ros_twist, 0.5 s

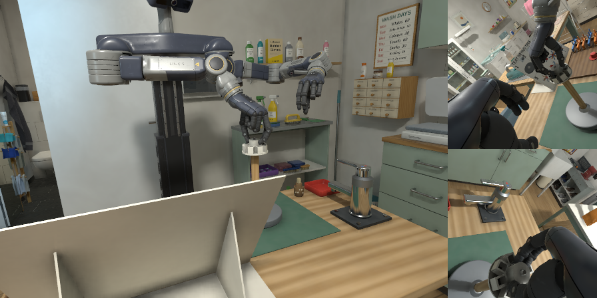R 502 158 250, 0 -1 -100, 74 68 -1, 25, tips 15 26 124, 24 65 125, 7 67 125, -10 43 56, -22 42 51. L 444 376 322, 22 -27 -94, -60 72 -35, 40, tips 15 -19 125, 24 -74 125, 6 -74 125, -10 -40 66, -21 -39 59. Base. Camera 1178 -178 402, -92 32 -23, 34 94 -5

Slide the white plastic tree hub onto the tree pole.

right_twist: {linear: {x: 0.000, y: 0.000, z: -0.012}, angular: {x: 0.00, y: 0.00, z: 0.00}}
right_gripper: {position: 0.010}
right_thumb: {thumb_x: 0.000, thumb_y: 0.000, thumb_z: 0.000}
right_index: {index_x: 0.000, index_y: 0.000, index_z: 0.000}
right_middle: {middle_x: 0.000, middle_y: 0.000, middle_z: 0.000}
right_ring: {ring_x: 0.000, ring_y: 0.000, ring_z: 0.000}
right_little: {little_x: 0.000, little_y: 0.000, little_z: 0.000}
left_twist: {linear: {x: 0.000, y: 0.000, z: 0.000}, angular: {x: 0.00, y: 0.00, z: 0.00}}
left_gripper: {position: 0.039}
left_thumb: {thumb_x: 0.000, thumb_y: 0.000, thumb_z: 0.000}
left_index: {index_x: 0.000, index_y: 0.000, index_z: 0.000}
left_middle: {middle_x: 0.000, middle_y: 0.000, middle_z: 0.000}
left_ring: {ring_x: 0.000, ring_y: 0.000, ring_z: 0.000}
left_little: {little_x: 0.000, little_y: 0.000, little_z: 0.000}
cmd_vel: {linear: {x: 0.000, y: 0.000}, angular: {z: 0.000}}
